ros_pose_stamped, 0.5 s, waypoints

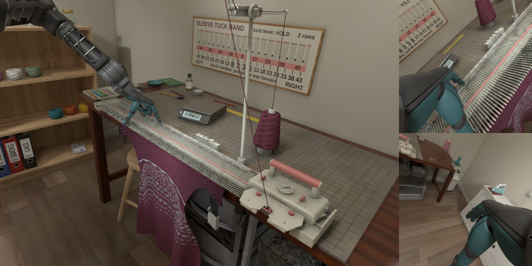R 369 -543 1006, 0 0 -100, 100 0 0, 96, tips 15 -12 123, 21 106 124, 4 106 125, -13 107 122. L 386 533 799, 1 0 -100, -89 -46 -1, 89, tips 13 31 114, 21 -107 124, 5 -40 64, -10 -38 59. Base. Camera 642 -410 1224, -3 90 -43, 100 6 6
right_pose: {position: {x: 0.3690, y: -0.5427, z: 1.0061}, orientation: {x: -0.707, y: -0.707, z: 0.000, w: 0.000}}
right_gripper: {position: 0.0960}
right_thumb: {thumb_x: 0.0149, thumb_y: -0.0120, thumb_z: 0.1231}
right_index: {index_x: 0.0211, index_y: 0.1056, index_z: 0.1242}
right_middle: {middle_x: 0.0039, middle_y: 0.1063, middle_z: 0.1253}
right_ring: {ring_x: -0.0126, ring_y: 0.1067, ring_z: 0.1216}
left_pose: {position: {x: 0.3860, y: 0.5333, z: 0.7990}, orientation: {x: -0.853, y: 0.521, z: -0.005, w: 0.003}}
left_gripper: {position: 0.0889}
left_thumb: {thumb_x: 0.0130, thumb_y: 0.0306, thumb_z: 0.1140}
left_index: {index_x: 0.0208, index_y: -0.1066, index_z: 0.1239}
left_middle: {middle_x: 0.0053, middle_y: -0.0399, middle_z: 0.0641}
left_ring: {ring_x: -0.0103, ring_y: -0.0378, ring_z: 0.0589}
base: {forward: 0.0000, left: 0.0000, turn_left: 0.000}

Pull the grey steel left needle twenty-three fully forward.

right_pose: {position: {x: 0.3688, y: -0.5429, z: 1.0063}, orientation: {x: -0.707, y: -0.707, z: 0.000, w: 0.000}}
left_pose: {position: {x: 0.3552, y: 0.4980, z: 0.7984}, orientation: {x: -0.853, y: 0.521, z: -0.002, w: 0.000}}
left_gripper: {position: 0.0884}
left_thumb: {thumb_x: 0.0131, thumb_y: 0.0305, thumb_z: 0.1141}
left_index: {index_x: 0.0211, index_y: -0.1057, index_z: 0.1242}
left_middle: {middle_x: 0.0053, middle_y: -0.0391, middle_z: 0.0649}
left_ring: {ring_x: -0.0104, ring_y: -0.0379, ring_z: 0.0589}
base: {forward: -0.0001, left: -0.0002, turn_left: 0.000}
